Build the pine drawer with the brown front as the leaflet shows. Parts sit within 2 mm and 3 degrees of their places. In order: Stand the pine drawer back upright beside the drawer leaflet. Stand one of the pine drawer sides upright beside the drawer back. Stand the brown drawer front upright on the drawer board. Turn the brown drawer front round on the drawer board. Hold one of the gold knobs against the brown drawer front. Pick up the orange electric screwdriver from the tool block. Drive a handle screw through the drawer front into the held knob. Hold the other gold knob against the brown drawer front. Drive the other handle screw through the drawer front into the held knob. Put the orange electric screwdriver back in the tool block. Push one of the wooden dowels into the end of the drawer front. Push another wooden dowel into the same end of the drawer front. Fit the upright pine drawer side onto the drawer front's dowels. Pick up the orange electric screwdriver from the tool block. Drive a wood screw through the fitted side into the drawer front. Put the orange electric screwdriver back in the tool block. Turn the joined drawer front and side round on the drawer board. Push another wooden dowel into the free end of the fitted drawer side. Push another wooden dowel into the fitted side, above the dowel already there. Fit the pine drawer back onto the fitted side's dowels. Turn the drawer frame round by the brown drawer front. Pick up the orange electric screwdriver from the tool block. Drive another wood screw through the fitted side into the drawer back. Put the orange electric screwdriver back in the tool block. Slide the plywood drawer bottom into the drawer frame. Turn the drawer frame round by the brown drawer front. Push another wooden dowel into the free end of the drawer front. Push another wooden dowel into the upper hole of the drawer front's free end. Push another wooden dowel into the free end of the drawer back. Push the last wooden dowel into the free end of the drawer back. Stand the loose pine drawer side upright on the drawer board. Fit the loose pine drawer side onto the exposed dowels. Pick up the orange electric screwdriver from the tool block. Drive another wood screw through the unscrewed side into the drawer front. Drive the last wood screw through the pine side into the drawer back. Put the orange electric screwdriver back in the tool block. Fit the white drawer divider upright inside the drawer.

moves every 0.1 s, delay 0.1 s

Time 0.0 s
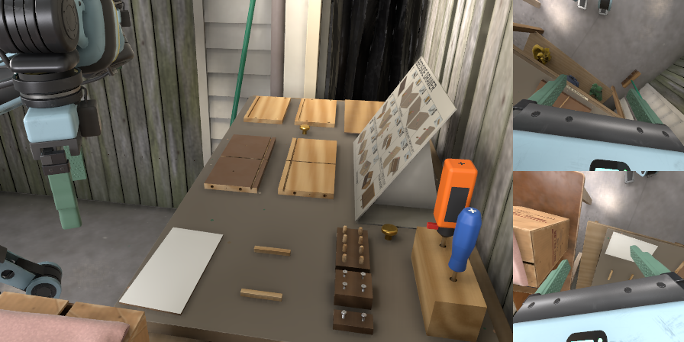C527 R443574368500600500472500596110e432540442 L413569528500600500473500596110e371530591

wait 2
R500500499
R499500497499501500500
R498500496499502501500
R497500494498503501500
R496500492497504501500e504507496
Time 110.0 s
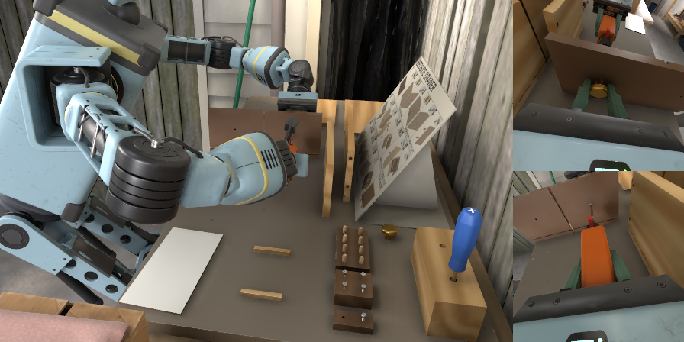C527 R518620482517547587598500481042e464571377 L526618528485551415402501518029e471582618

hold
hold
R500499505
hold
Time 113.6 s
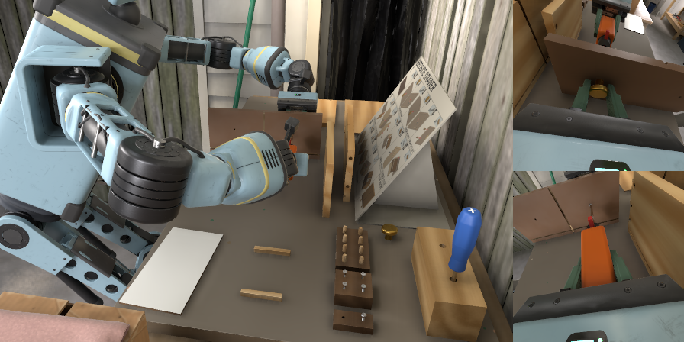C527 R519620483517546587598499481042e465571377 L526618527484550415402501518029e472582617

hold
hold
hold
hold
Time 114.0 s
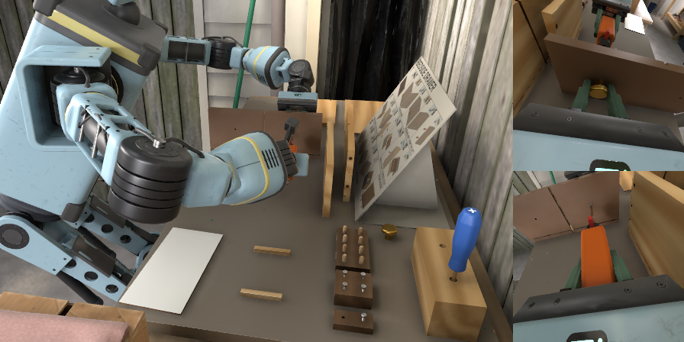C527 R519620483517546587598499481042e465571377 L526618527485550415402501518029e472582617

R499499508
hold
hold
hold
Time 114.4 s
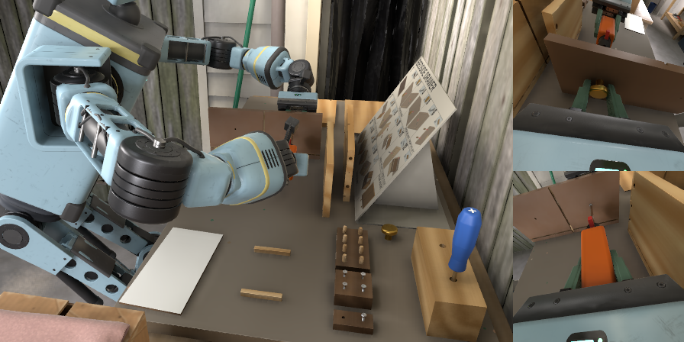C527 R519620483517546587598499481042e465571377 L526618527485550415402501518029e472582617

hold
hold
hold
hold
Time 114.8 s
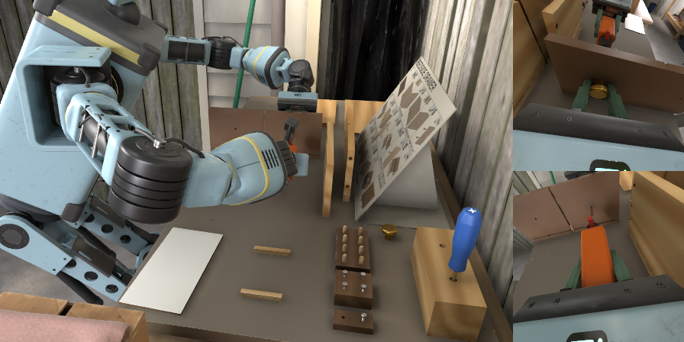C527 R519620483517546587598499481042e465571377 L526618527485550415402501518029e472582617

hold
hold
hold
hold
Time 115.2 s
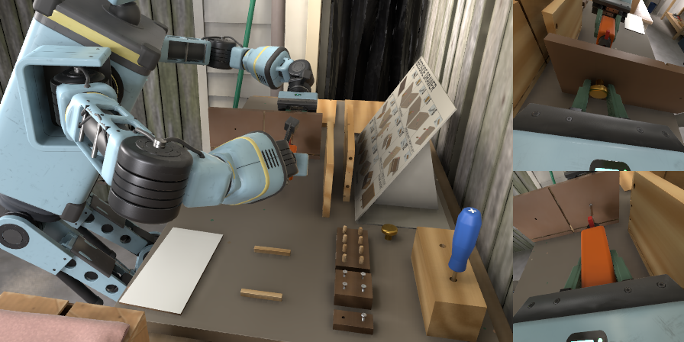C527 R519620483517546587598499481042e465571377 L526618527485551415402501518029e472582617

hold
hold
R500499508
hold
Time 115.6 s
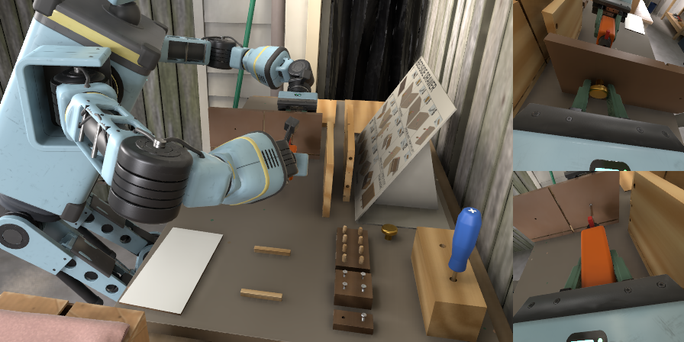C527 R519620483517546587598499481042e465571377 L526618527485551415402501518029e472582617

hold
hold
hold
hold
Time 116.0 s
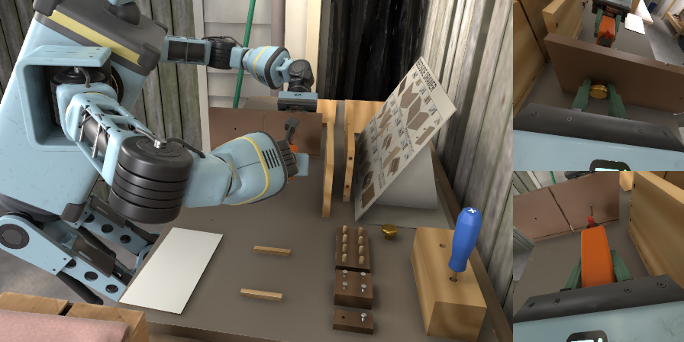C527 R519620483517546587598499482042e465571377 L526618528485551415402501518029e471582617

hold
hold
hold
hold
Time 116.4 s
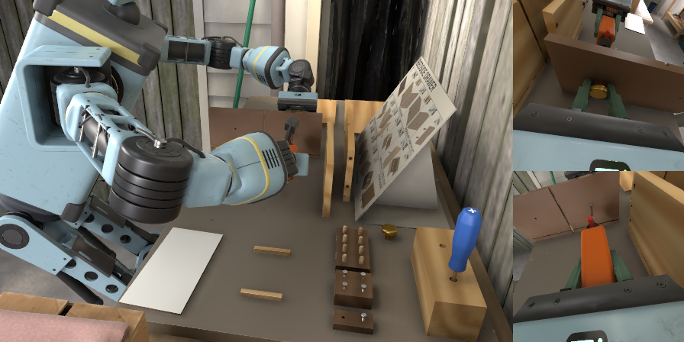C527 R519620483517546587598499481042e465571377 L526618528485551415402501518029e472582617

hold
hold
hold
R499499508
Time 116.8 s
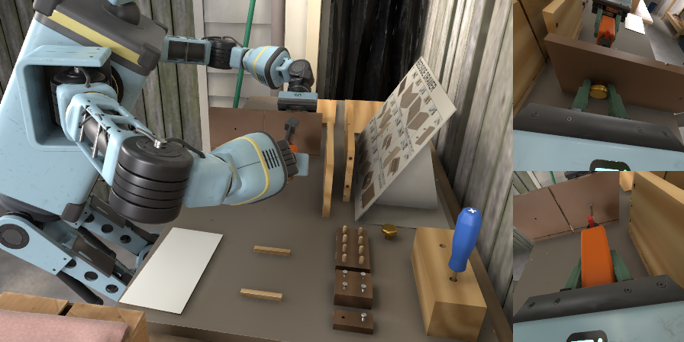C527 R519620483517546587598499481042e465571377 L526618528485551415402501518029e471582617

hold
hold
hold
hold
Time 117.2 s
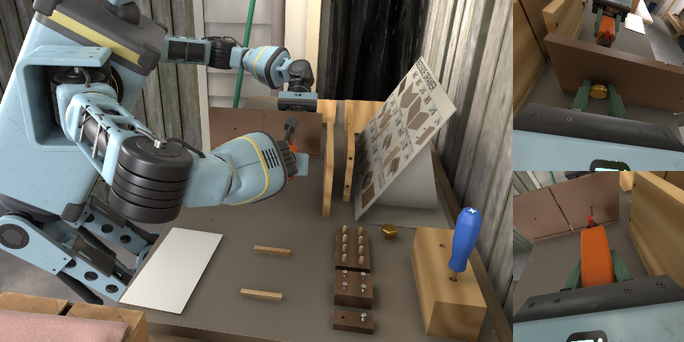C527 R519620483517546587598499481042e465571377 L526618528485551415402501518029e472582617

hold
hold
hold
R499499503 L497500491
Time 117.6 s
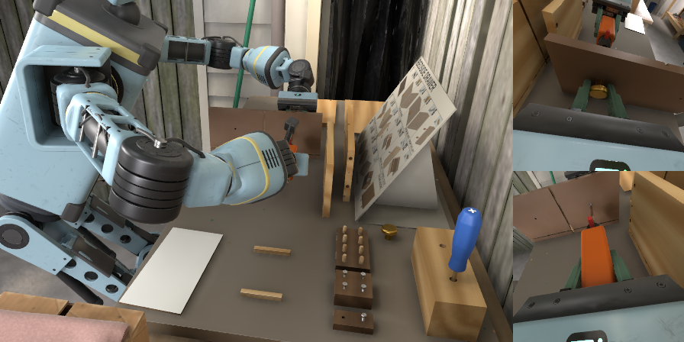C527 R519620483517546587598499481042e465571377 L526618528485551415402501518029e472582617

R499499498500500501500 L497500493
R498500490 L499500496500500500500
R497500483e488499493 L500500499
R498500486e490498494 L501500502
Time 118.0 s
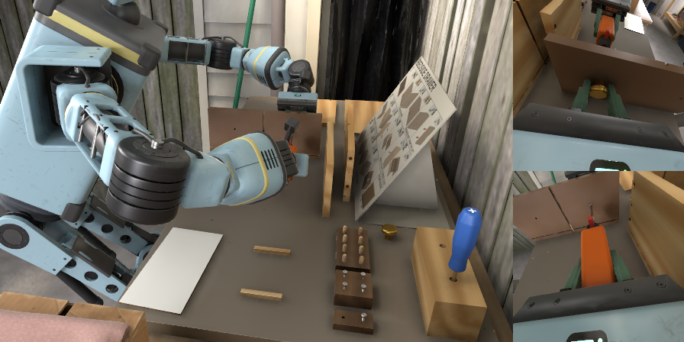C527 R518620481516547587598500482042e464571376 L526618527484551415402501519029e472582617

L501500503
L501500503
R500499500
hold
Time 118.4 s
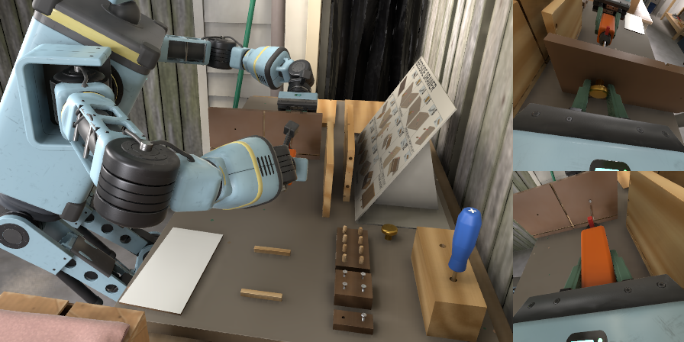C527 R518620478517547587598500481042e461571375 L526618527484550415402501518029e472582617

hold
hold
hold
L500500500500500500523
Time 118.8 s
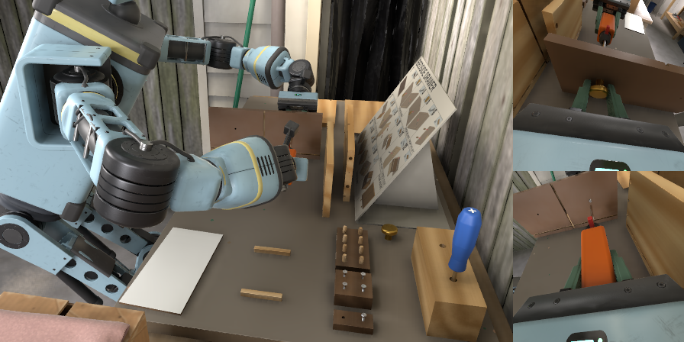C527 R518620478517547587598500481042e461570375 L526618528484551415402501519029e472582617

hold
hold
hold
R500497500
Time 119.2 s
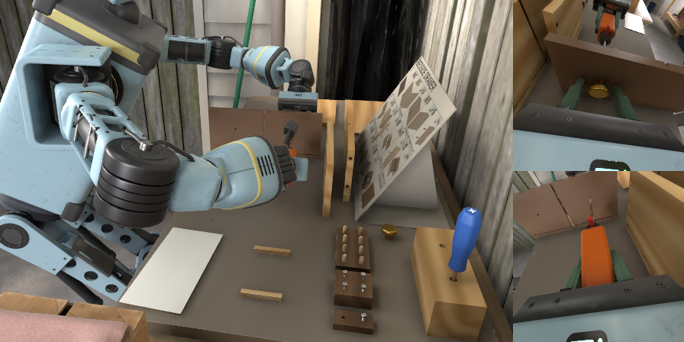C527 R518620478517547587598500481042e461570375 L526618528484551415402500519052e472582617

R500482500
R500466500 L500499501
R499458499 L501491510
R499458500 L503483520
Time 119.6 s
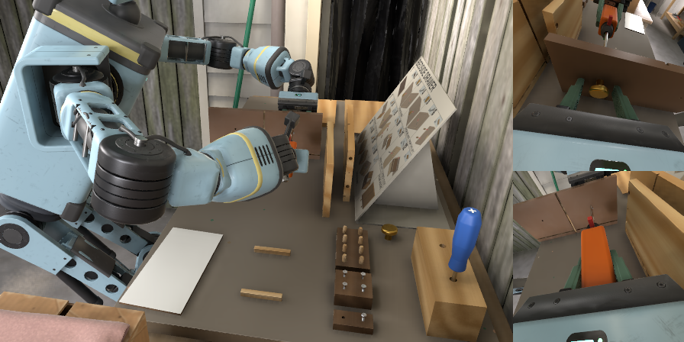C527 R518613478517547587598500481042e460568374 L526618528484551415402501519052e472582617

R500458500 L506479528504500499500
R500458500e497485499 L508480532508500498500e496475511
R500458500 L510482537516500496500
R500458500500501500500 L511486542524501495500
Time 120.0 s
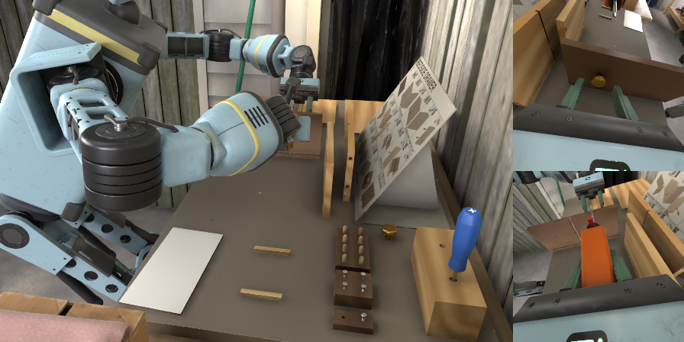C527 R518595478516547587598500482042e458562373 L529610538485556418402501519052e470576621

R500458500 L513486544528501494500
R500458500 L513487545529501494500
R500458500 L514486545529501494500
R500458500 L514485545528501494500e502467490
